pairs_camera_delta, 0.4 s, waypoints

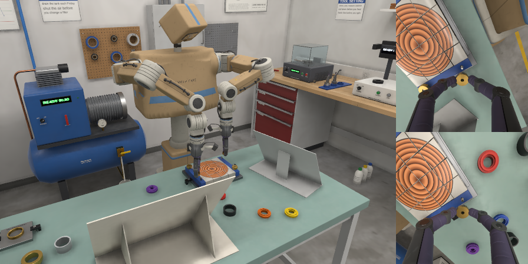R -3 172 1195, 1 91 42, -13 41 -90, 21, tips 0 -18 146, 0 19 146. L 132 95 1357, 1 91 41, 0 -41 91, 20, tips 0 19 145, 0 -18 146. Base. Camera 728, -1 -91 -41

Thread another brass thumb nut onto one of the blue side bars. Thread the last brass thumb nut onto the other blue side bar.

R: position x=+12 y=+4 z=+0 grip=-15 thumb thumb_x=+0 thumb_y=+10 thumb_z=-4 index index_x=+0 index_y=-17 index_z=-6 | L: position x=-12 y=+4 z=+2 grip=-15 thumb thumb_x=+0 thumb_y=-10 thumb_z=-4 index index_x=+0 index_y=+15 index_z=-5
